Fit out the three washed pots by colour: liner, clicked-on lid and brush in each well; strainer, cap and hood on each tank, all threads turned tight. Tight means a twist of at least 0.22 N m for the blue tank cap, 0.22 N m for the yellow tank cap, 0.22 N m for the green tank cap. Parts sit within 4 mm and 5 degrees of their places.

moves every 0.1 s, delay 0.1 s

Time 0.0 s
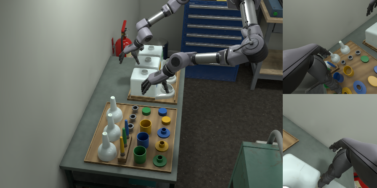C539 R481754641500600500401500515096t515488623i526605624m505606625r484606622l460602603e562656672 L519723529500600500599500485096t515512623i526395624m505394625r484394622l460398603e618649503

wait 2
Lr501511501l500502501
Lr504542494l505524507
Lr505563467l511553495
Lr503550447l512560467
Lr501522457l507538454
Lr500504479l501510466
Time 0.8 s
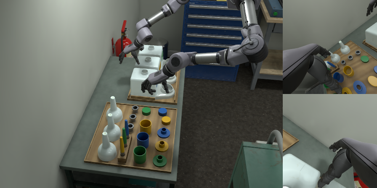C539 R481754641500600500401500515096t515488623i526605624m505606625r484606622l460602603e562656672 L519723529500600500599500485096t515512623i526395624m505394625r489457590l472452597e618649503

Lr500501493l499498485
Lr500500495l500499494
R496499504500501501500 Lt500497501i500503501m500504500l500500496
R490497511500503504500 Lt500493501i499507501m500507500
R482495523500505507500 Lt500490501i499510501m500510500
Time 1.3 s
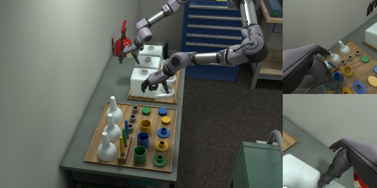C539 R480754641499600500401499516096t515488623i526605624m505606625r484606622l460602603e562656672 L519723529500600500599500485096t515512623i526395625m505395625r489460566l473462560e618649503

R475492534499507510500 Lt500494500i500505500m500505500
R476492536500508510500e514526512 Lt500495500i500503500m500505500
R483493530500507508500 Lt500494501i500502500m500503500
R492495523500505506500 Lt500486501i500507500m500507500r500500497l500500498
R493495522501504506500 Lt500499500i500499500m500501500r500499500l500501500
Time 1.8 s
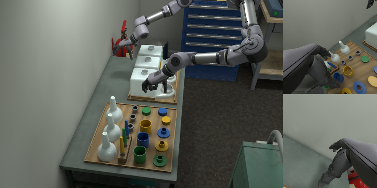C539 R470750656486599500405486527096t515488623i526605624m505606625r484606622l460602603e567665677 L519723529500600500599500485081t515500624i525405626m505405625r489460566l473462559e618649503

R492494525501504506500 Lt500504499i500499500m500499500r500500501l500500501
R492492534502505508500 Ll500500501
R493488545503507510500
R498487550503508511500
R502485552504508511500
